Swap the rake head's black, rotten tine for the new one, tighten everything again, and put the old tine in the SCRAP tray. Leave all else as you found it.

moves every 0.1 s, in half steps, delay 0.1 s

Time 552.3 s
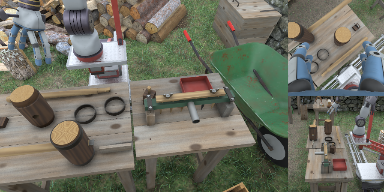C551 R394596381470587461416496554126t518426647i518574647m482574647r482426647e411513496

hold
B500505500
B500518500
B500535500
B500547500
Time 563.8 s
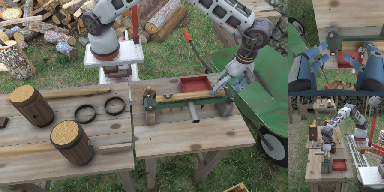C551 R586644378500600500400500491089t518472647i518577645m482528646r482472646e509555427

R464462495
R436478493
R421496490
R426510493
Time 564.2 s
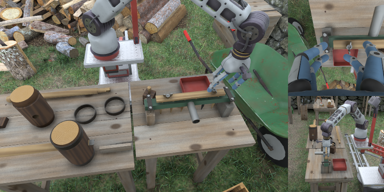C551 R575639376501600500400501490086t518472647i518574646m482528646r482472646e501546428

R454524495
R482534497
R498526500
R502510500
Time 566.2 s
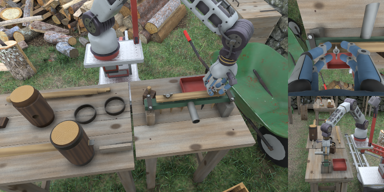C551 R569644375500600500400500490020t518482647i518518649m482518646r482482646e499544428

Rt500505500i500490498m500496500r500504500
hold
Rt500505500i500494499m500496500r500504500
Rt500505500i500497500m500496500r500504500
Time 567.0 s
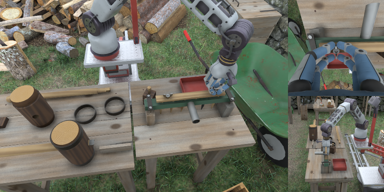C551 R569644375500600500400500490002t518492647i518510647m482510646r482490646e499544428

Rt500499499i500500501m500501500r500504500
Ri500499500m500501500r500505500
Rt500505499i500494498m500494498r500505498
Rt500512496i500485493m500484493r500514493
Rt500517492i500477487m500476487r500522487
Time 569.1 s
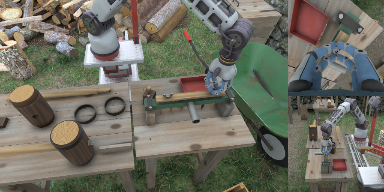C551 R569643376500600501565500424000t518494646i518508646m482507646r482493646e498544428

R500470498
R500480500
hold
hold
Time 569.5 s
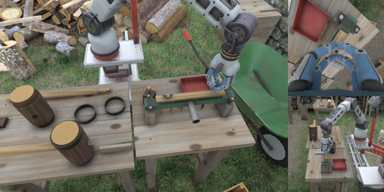C551 R569638375500600500565500424000t518494646i518508646m482507646r482493646e497543429

hold
R506492487500528500500
R512486472500560500500
R518490458500588500500
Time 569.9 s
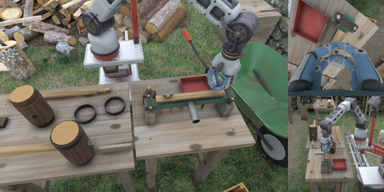C551 R570637373500600501550500413000t518494646i518508646m482507646r482493646e498544427

R523500453500602500500
R524508449500610500500
R524510447498614500500
R524514449498614500500
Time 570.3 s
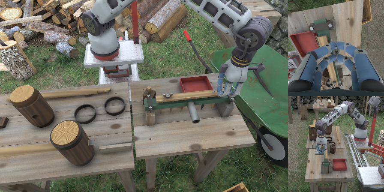C551 R575637363500600500477500403000t518494646i518508646m482507646r482493646e503553421

R524522451500612500500
R521540455500612500500
R518562460500608500500
R512588475500590500500
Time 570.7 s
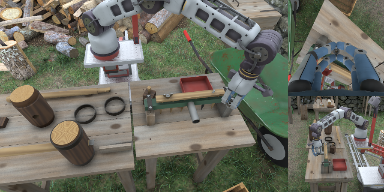C551 R580645354500600501415500447000t518494646i518508646m482507646r482493646e508567414

R506604489498568500500
R502606498498550500500
R502600500498538500500t500517491m500478489r500521488
R500588500500524500500
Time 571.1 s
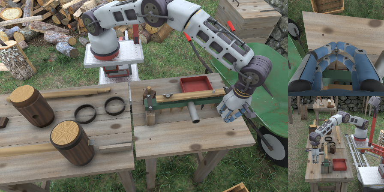C551 R580666352500600500401500485000t518494646i518508646m482508646r482493646e511576411

R500576500500512500500
R500562500
R500550500
R500528500
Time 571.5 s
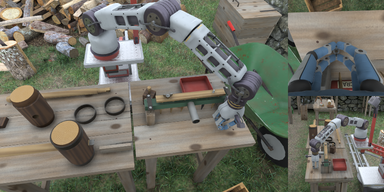C551 R580680352500600500400500490000t518494646i518508646m482508646r482493646e513582409

hold
hold
Rt500498499i500498498m500498498r500500499
Rt500494498i500504499m500504499r500496499
hold
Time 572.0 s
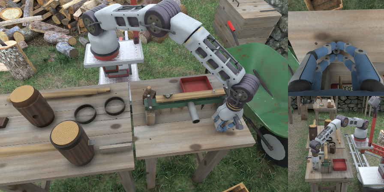C551 R580681352500600500400500490000t518493646i518509646m482508646r482492646e513583409

Rt500494498i500504499m500504499r500496499
Rt500490500i500504499m500504499r500496499
Rt500487502i500506500m500506500r500494500
Rt500485503i500507501m500507501r500493501
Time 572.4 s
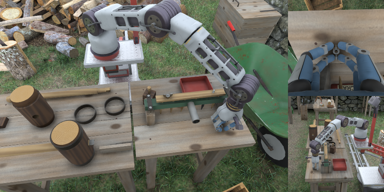C551 R580681352500600500401500490014t518484644i518513644m482513644r482488644e513583409

Rt500488502i500508502m500508502r500492502
Ri500509502m500508502r500492502
Ri500508501m500508501r500492501
Ri500507501m500507501r500493501
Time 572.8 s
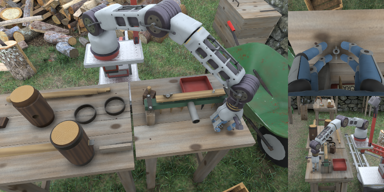C551 R580681352500600500401500490037t518470646i518522646m482521646r482479646e513583409

Ri500507500m500507500r500493500
R500494500t500501500i500504500r500494500
R500468500t500497500i500506500m500507500r500492500
R500436500t500494500i500508500m500509500r500491500
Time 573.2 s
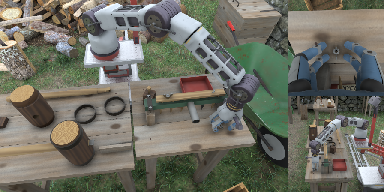C551 R580680352500600500401500490044t518470646i518529646m482529646r482472646e513582409

R500408500t500490500i500510500m500511500r500489500
R500394500t500489500i500512500m500512500r500488500
R500388500t500489500i500512500m500512500r500488500
R498388502t500489500i500512500m500512500r500488500
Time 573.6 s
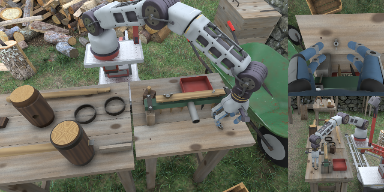C551 R580661352500600500401500490066t518459646i518540647m482541647r482460647e510573412

R495390503t500489500i500512500m500512500r500488500
R489392506t500488500i500512500m500512500r500488500
R466408521t500488500i500512500m500512500r500488500
R442426538t500488500i500512500m500512500r500488500
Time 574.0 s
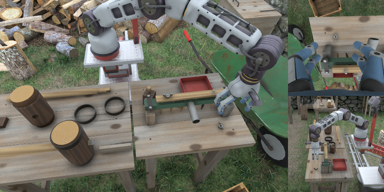C551 R579639353500600500401500490094t518445646i518555647m482555647r482445647e506562415

R420454551t500487500i500512500m500512500r500488500
R409478555t500492501i500512500m500511500r500488500
R404490560t500491500i500510500m500510500r500490500
R404492560
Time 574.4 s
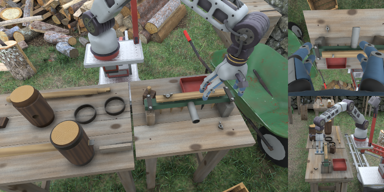C551 R562630363500600500401500490123t519431647i518570647m482570647r482430647e491540425

R404494558m500503500
R407494557
R420494551
R435494541
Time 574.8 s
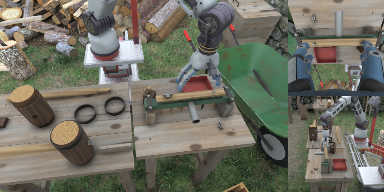C551 R543629375500600500401500490126t519426646i518574647m482574647r482426647e478527436

R462498523
hold
hold
hold
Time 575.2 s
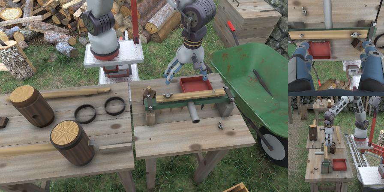C551 R536628379500600500401500490126t519426646i518574647m482574647r482426647e474524438

Rt500505500m500500499r500500499
Rt500507501m500494501r500506501
Rt500522506m500481506r500519506
Rt500524505m500481505r500519505
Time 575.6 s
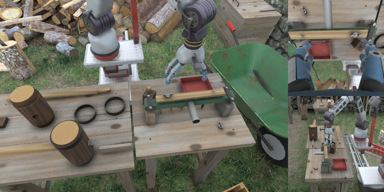C551 R536628379500600500401500490123t519434648i518574647m482569648r482432648e474524438

Rt500520504m500481504r500519504
Rt500511501m500486502r500514502
Rt500508500m500488501r500512501
Rt500507499m500490500r500509500
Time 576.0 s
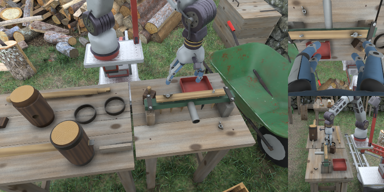C551 R536628379500600500401500490102t519456652i518574647m482548652r482452653e474524438

Rt500506498m500493499r500507499
Rt500507498m500494499r500505499
Rt500509497m500495499r500505499
Rt500510496m500494498r500505498
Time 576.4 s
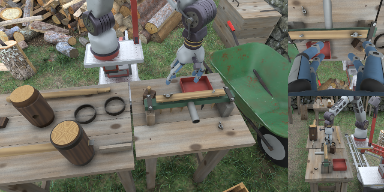C551 R536628379500600500401500490093t518465650i518574647m482540652r482460652e474524438

R502504498m500495498r500505498
R515532482m500495498r500505498
R527562466m500495498r500506498
R527584466m500494498r500506498
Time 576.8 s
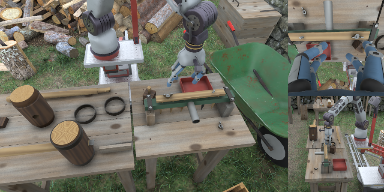C551 R539635375500600500401500490086t518472647i518574647m482533649r482466649e478528434

R517582484m500495498r500506498
R514554512r500504498
R515520537m500498499
R495500548
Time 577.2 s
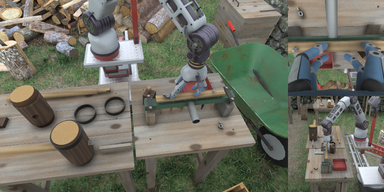C551 R543646376500600500401500490086t518472647i518574647m482528647r482472647e483532431

R469500544
R452498523
R452498495i500502499
R469500465
